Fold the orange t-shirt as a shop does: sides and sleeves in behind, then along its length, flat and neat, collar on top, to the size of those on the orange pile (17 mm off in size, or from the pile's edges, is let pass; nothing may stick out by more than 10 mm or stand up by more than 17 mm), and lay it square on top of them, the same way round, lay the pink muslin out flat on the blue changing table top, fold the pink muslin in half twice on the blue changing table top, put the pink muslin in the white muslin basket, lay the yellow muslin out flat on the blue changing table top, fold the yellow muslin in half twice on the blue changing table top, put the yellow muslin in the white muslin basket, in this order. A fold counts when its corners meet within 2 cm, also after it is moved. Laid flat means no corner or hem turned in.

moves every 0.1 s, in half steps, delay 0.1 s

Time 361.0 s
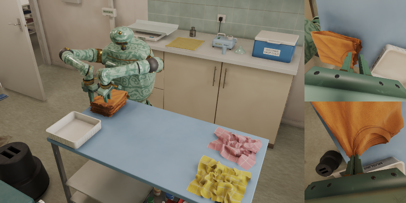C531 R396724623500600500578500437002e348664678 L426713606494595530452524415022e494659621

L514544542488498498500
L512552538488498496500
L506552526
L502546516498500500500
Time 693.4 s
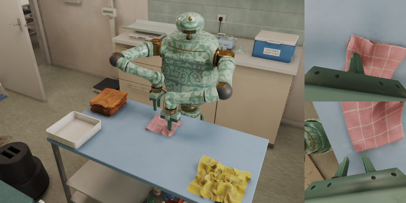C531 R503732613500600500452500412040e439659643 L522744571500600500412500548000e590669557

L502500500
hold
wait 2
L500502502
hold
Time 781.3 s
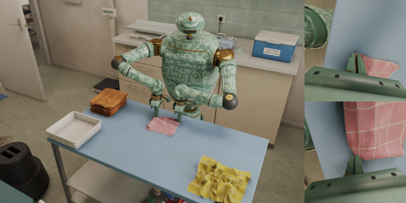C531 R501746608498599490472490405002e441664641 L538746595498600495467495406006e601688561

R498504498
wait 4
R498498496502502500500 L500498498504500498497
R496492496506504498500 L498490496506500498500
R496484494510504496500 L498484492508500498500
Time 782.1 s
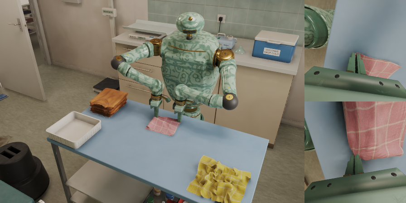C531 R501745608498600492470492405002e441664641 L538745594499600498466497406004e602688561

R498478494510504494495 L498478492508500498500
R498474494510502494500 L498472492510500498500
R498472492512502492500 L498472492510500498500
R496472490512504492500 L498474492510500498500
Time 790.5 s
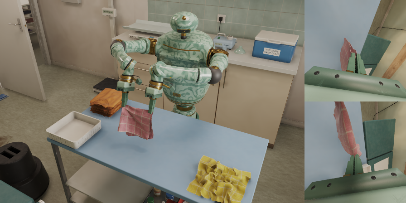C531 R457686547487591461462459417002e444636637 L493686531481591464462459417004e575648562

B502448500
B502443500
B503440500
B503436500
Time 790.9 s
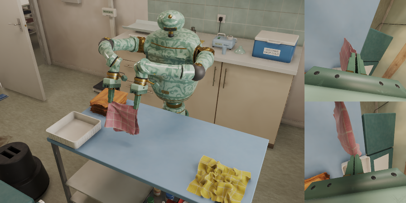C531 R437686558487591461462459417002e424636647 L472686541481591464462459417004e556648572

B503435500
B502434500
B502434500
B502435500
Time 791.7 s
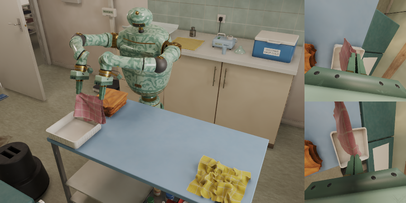C531 R388686582487591461462459417002e375636672 L423686566482591464461459417004e506648596

L502498502500500502500 B501458500
B501465500
B501472500
B501481500
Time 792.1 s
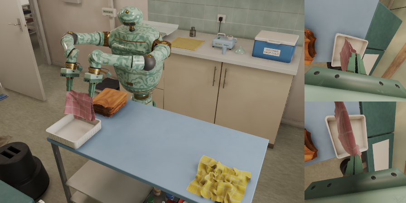C531 R373686590487591461462459417002e359636680 L408686574481591464462459417004e490648605

B501490500
hold
hold
hold
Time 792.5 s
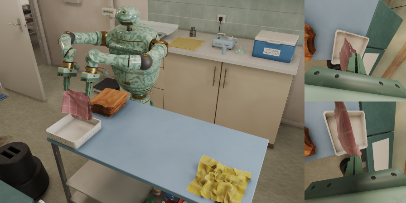C531 R369686591487591461462459417002e354636682 L405686575481591464462459417004e485648607

hold
L500498502
hold
hold
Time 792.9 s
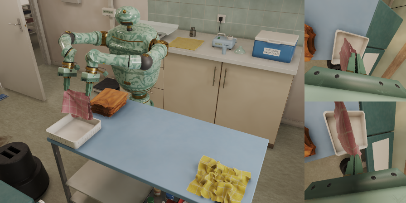C531 R369686591487591461462459417002e354636682 L405686575481591464462459417004e486648607

hold
hold
hold
hold
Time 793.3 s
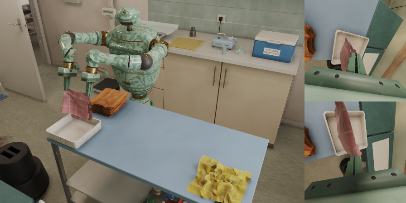C531 R370686591487591461462459417002e354636682 L405686575481591464462459417004e486648607

hold
hold
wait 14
R496504494496500502500 L496504494496500502509
R490508484494500502500 L490508484494500502490
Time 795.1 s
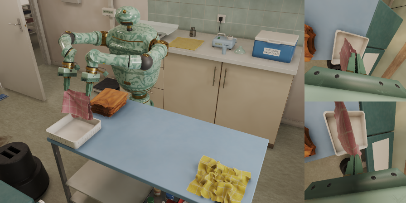C531 R369686591487591461462459417002e354636682 L405686575481591464462459417004e486648607

R486512478492502504500 L486512476492500504500
R484514474490502504500 L484514474490502504500
R484516472488500504500 L484516470488502506500
R482516468488500506500 L482516466488500506500
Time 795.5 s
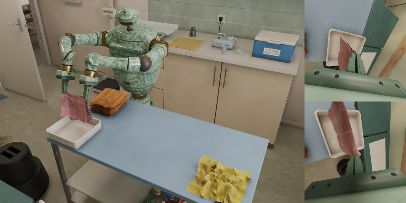C531 R366689585484588454463452420002e355640680 L401689569478588457462452421004e483652607

R480520466486502506500 L480520464486500506500e488514504
R478522464486502506500 L478522462486502506500e488510504
R478522464484502508500 L478522462484502508500e492510504
R478524464484502508500 L478524462484502508500e488516504
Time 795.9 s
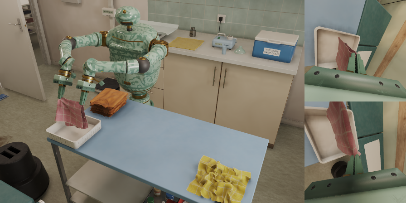C531 R362694578481583448464444425002e356644678 L397694561474583451464444425004e481654608

R480524464484502508500 L478522462484502508500
R480522464484502508500 L480522462486500508500
R480516464486502508500 L480518462486500508500e482510508
R480512466488500506500 L480514464486500506500
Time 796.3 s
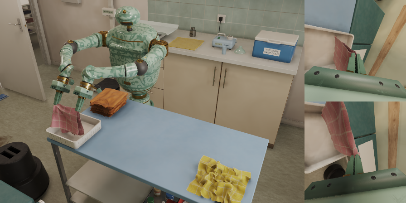C531 R358699570475575439467434432002e358650676 L393699553470576443466435432004e478658609

R482508468488500506500 L482506466488500506500
R482506470490500504500 L482506470490500506500
R486502472492500504500 L484504472492500506500
R488502478494500504500 L488502478494500504500
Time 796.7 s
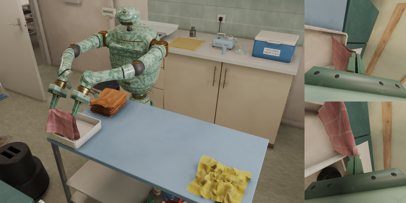C531 R353701563473570434469429437002e363655672 L389701546467570437469429437004e473660612

L494500488496500502500
R498498498
hold
hold
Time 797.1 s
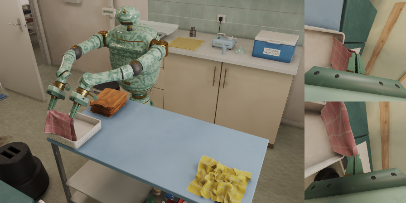C531 R352701561472568433470427439002e366657670 L387701543466568436470427439004e469661614

hold
hold
L500496502
hold
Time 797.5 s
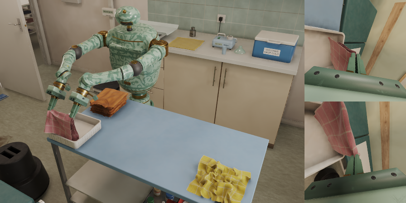C531 R352701561472568433470427438002e366657670 L387701543466568436470427439004e469661614

hold
hold
R502498502
hold
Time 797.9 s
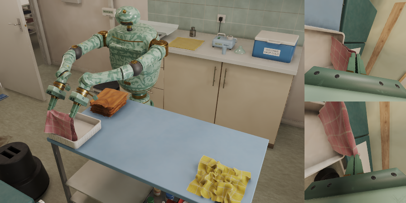C531 R352701561472568433470427438002e366657670 L387701543466568436470427439004e469661614

R500498502
hold
R500498502498500500500
L502498502
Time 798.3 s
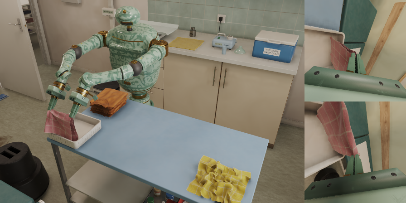C531 R352701561472568433470427439002e366657671 L387701543466568436470427439004e469661614

hold
hold
hold
hold
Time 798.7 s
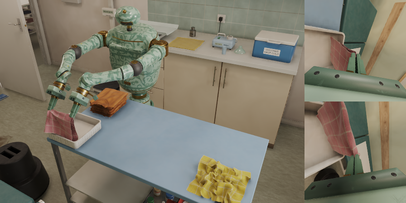C531 R352701561472568432470427439002e365657671 L387701544466568436470427439004e470661614

hold
hold
hold
hold
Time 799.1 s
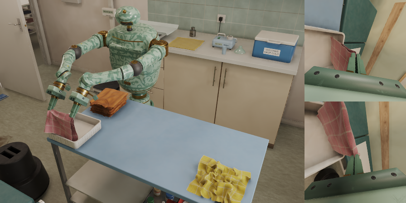C531 R352701561472568432470427439002e365657671 L387701544466568436470427439004e470661614

hold
R496500492498500502500 L496502494496500500500
R492502486494500502500 L494504488494500502500
R494506488492502502500 L494508488492500504500e492504504
R498506496 L496512494e498502502
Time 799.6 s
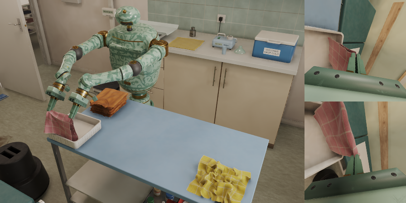C531 R351702559472566431470425441002e367658670 L386702542465566434470425441004e468662615

R502510506500500502500 L500514504e502500498
R506514516504500498500 L506516512502500498500
R510512522508500496500 L512514518508500496500
R514508524510500496500 L514512524510500494500
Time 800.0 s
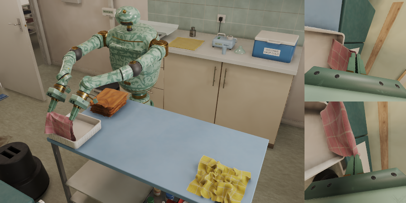C531 R352705561472567431470426440002e366659671 L387706543465566434470425441004e469662614

R516508526510500494500 L516510526510500494500
R514510526510500494500 L514510526510500496500
R512512522510500494500 L514510524510500496500
R512514520510500496500 L514512522510500494500
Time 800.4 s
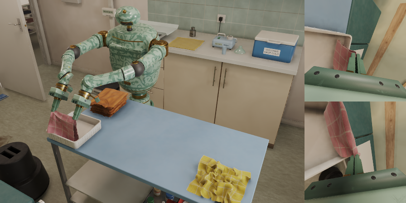C531 R355707566475573437467432435002e362657673 L390708549468573439467431435004e473661612

R512512518508500496500 L512512518510500494500
R510512516508500496500 L510510518508500496500
R508510514506500496500 L508508516506500498500
R508508512504500498500 L508508512506500498500
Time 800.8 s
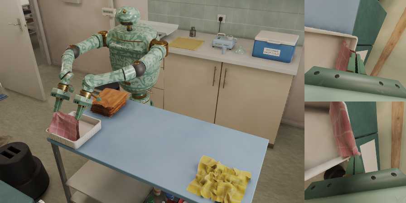C531 R357710569476577441465437431002e361657673 L392711552470577444465436431004e474661611

R506504508
R502500504502500500500 L502500504
hold
hold
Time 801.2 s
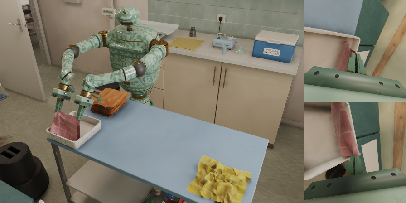C531 R358711571477578442465438430002e361657674 L393712553471578445465438430004e475661611

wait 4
R502504506502500498500 L504504506502500498500
R506510510506500496500 L506510510506500496509
R508516514508500496500 L508514514508500496500
R510518516508500496500 L510516516508500496490
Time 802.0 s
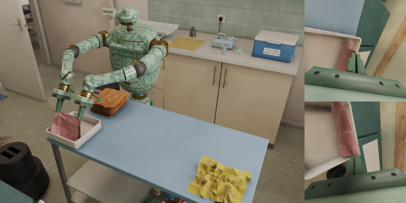C531 R358712571478580444464440429002e361657674 L393713554472580447464440429005e475661611

R510520518510500496500 L512518518510500496500
R512520520510500494500 L512520518512500494500
R512522520512500494500 L510522520512500494500
R512524520512498494500 L510524522512502494500
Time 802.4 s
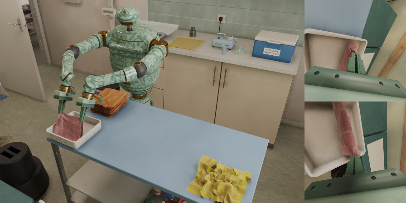C531 R360716575481584449462446425002e361658674 L396717557475584453462447424003e476662610

R512526522514500494500 L512524522512500494500
R514528522514500494500 L514526520512500494500
R514530522514500494500 L514528522514500492500
R514532522514500492500 L514530522516500492500
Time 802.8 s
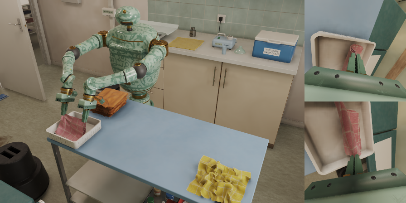C531 R363722579485589458460455420002e361660673 L398722562478589461460455420003e476664611

R512532522514500492500 L512530522514502492500
R512532522514500492500 L512530522514502492500
R512530524514502494500 L512530522514500492500
R512530522514502494500 L512530522514500494500
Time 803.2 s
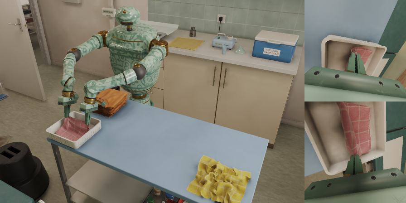C531 R365729584490594467458466416002e363663673 L400729566484594471457466416003e475666611

R512528522514500494500 L512528522514500494500
R512528520514500492500 L512526520514502494500
R510526520514502492500 L510524518514502494500
R512522520512502494500 L510524518512500494500
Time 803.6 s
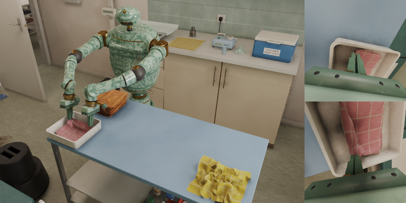C531 R368736588494597477456477413002e366666671 L403736570488597480455477414003e473669613

R510520518510500496500 L508520518510500494500
R508520516510500494500 L508518516510502494500
R506518512508500494500 L508516512508500494500
R506514510506500496500 L506516510506500496500
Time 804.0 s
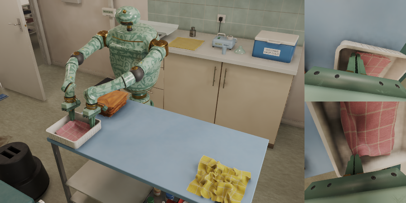C531 R370740592498599485454486412002e368668670 L405740574492599489454486412003e471671614

R504508508504500500500 L504508506504500498500
hold
hold
R500500500 L500502502
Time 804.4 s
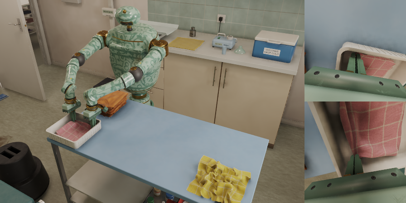C531 R371742593500599488454489412002e370670670 L405742575494599491454490412003e470672615

hold
hold
R500498500500500500510 L502500500500500500510
R500496500500500500512 L500500500500500500511
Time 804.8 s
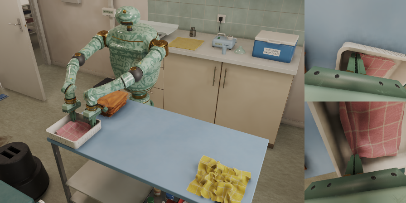C531 R370742593500599488454489412002e370670670 L405742575494599491454490412003e469672615

L500500500
R500498500
hold
R500496500 L502496500
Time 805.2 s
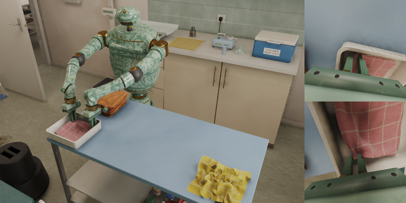C531 R370742593500599488454489412014e370669670 L405742575494599492454490412014e469672616

R500488500 L500488500
R500476500 L500476500
R500464500 L500464498
R500454498 L500456498
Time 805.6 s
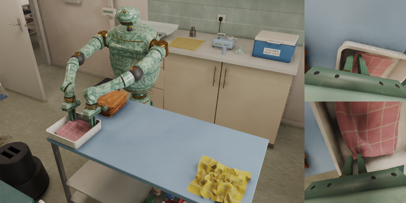C531 R370739592500599488454489412014e369668670 L405739574494599491454490412014e470671615

R500450498 L498450500
R498448498 L498450498
R498454496 L498454496
R498464496 L498464496
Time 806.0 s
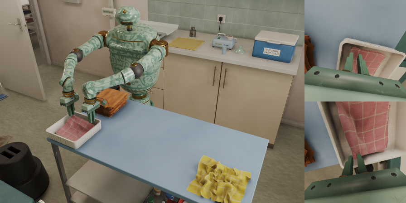C531 R370729592500599488454489412014e367662670 L405729574494599491454489412014e471665613

R498478498 L498478498
hold
R500498500
hold
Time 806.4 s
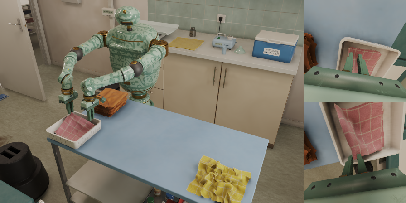C531 R369725591500599488454489412014e368659670 L404725573494599492454490412014e470662613

hold
hold
R502518504
R504538506
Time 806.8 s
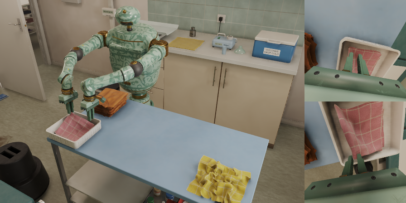C531 R369725591500599488454489412014e368660670 L404725573494599491454490412014e470662613

R504550506
R504550506
R504546506
R504538504500500500508
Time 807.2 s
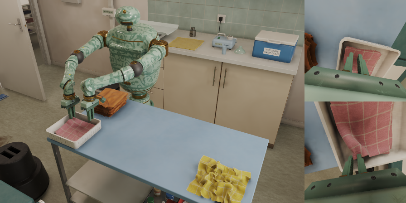C531 R370736592500599488454489412014e368665670 L404725573494599492454490412014e470662613

R502526504
R500516502500500500508
R498506500
hold
